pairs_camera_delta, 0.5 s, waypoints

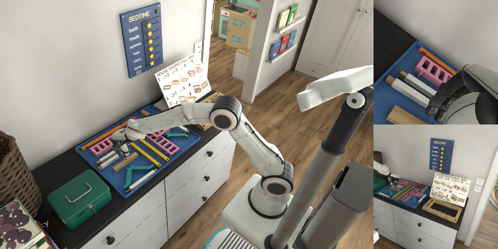R -328 155 1339, -1 74 67, -70 -48 52, 11, tips 21 50 177, 34 83 178, 9 83 178, -14 57 94, -31 56 85. Base. Camera 1086, 2 -75 -67

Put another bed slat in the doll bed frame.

position x=+0 y=+21 z=+20 rotation rx=+0.0 ry=-0.3 rz=+0.3 grip=+1 thumb thumb_x=+0 thumb_y=+0 thumb_z=+0 index index_x=+0 index_y=+1 index_z=+0 middle middle_x=+0 middle_y=-1 middle_z=+0 ring ring_x=+0 ring_y=+0 ring_z=+0 little little_x=+0 little_y=+0 little_z=+0 | base forward=+0 left=+0 turn_left=+0.0
